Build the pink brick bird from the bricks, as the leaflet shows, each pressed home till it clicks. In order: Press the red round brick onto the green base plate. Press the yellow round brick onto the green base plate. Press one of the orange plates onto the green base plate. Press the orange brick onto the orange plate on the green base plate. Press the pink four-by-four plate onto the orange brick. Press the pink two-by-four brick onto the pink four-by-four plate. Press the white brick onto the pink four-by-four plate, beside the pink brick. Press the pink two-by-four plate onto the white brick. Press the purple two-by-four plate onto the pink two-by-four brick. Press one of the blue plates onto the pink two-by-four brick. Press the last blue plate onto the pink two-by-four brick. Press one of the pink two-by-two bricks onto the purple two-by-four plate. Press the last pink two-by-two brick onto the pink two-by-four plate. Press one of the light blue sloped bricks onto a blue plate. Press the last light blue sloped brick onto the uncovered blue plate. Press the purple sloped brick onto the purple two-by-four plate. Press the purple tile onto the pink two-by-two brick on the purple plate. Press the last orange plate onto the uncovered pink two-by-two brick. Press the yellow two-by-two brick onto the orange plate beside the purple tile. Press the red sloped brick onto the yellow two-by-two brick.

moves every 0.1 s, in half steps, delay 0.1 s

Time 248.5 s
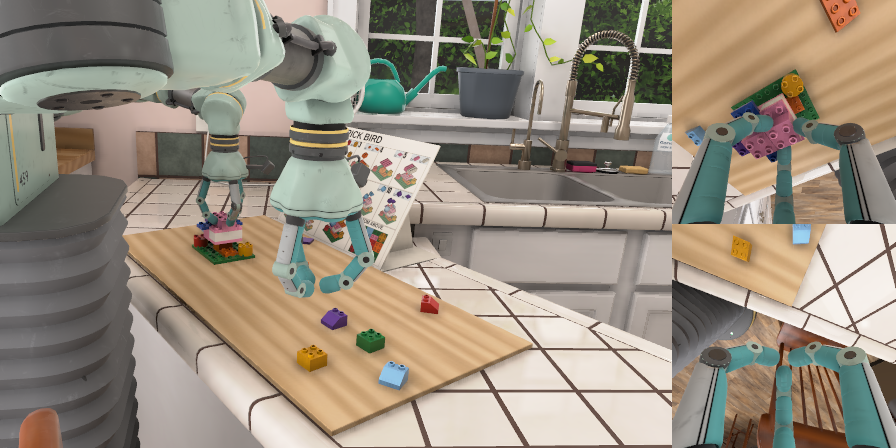C516 R495563393500600500548500412012t500486633i512507633m488507633e462497332 L444589545501600501557500418028t500520644i520489645m479489645e385520582

L497516501
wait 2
L496516502
hold
L495518504
hold
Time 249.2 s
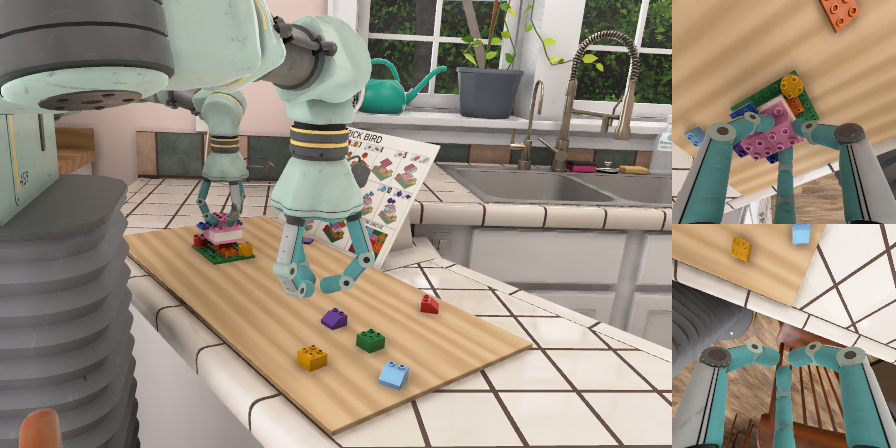C516 R495563393500600500548500412012t500486633i512507633m488507633e462497332 L444589545501600501557500418026t500518643i520491645m479491644e385520582

L495516504
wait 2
L497506501t500493497i486507494m514507494
L498498499t500499500i499500500m501500500
Lt500501500i501499500m499499500
L498498499t500503500i502498500m498499500
L498496499t500504500i503498500m498498500
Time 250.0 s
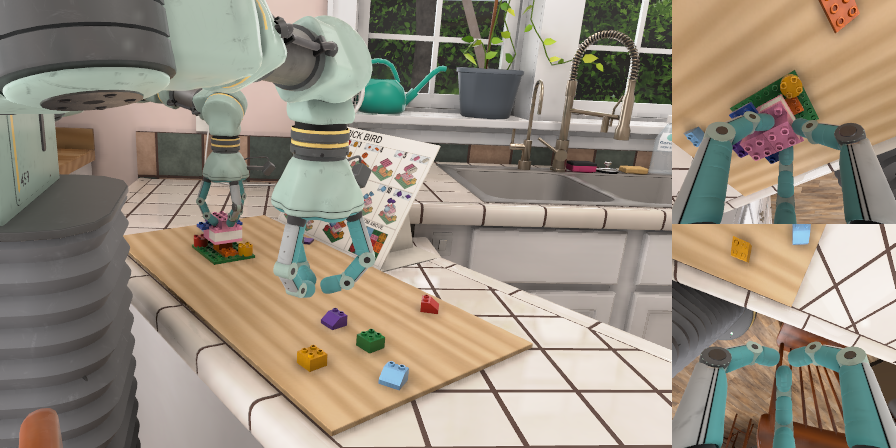C516 R495563393500600500548500412012t500486633i512507633m488507633e462497332 L444589545500600501557500418030t500520643i522491645m477490645e385520582

L498490499t500507501i505496501m496496501
L498474499t500508502i506494501m495494501
L497456501500496500500t500507503m496495502
L494448506500484500500t500505502i502497501m498497501
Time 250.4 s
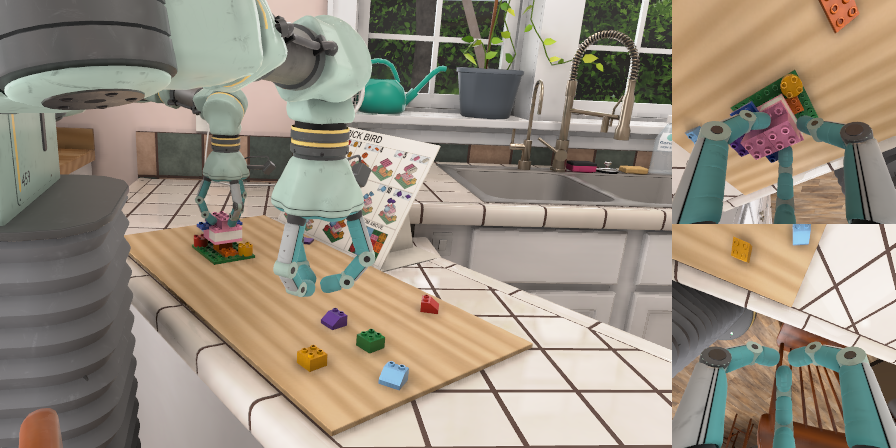C516 R495563393500600500548500412012t500486633i512507633m488507633e462497332 L444587545500600501557500418043t500527644i527486646m473486645e385519582

L491448515500466500500t500503502
L484460530498436499500t500502501
L477472545498412499500
L472486553498394499500t500501500
